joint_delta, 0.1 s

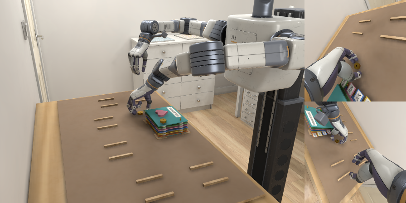R joints 117 93 -113 123 94 -57 -4, 440 -349 148, 0 1 -100, 83 56 0, 34, tips 15 23 124, 24 71 126, 6 72 125, -10 40 66, -21 39 59. L joints 92 1 -110 93 52 -57 79, 506 -152 24, 0 1 -100, -87 50 0, 37, tips 15 -20 124, 24 -73 125, 6 -72 125, -10 -40 66, -22 -39 59. Torso joints 671. Base. Camera 815 876 518, -31 -87 -39, -94 34 -2

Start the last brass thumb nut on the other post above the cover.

R501500501500501499500499t500500500i500500500m500500500r500500499l499500499 L500500500500501500500494t500495500i500504500m500505500r500500500l500500500 B500500500
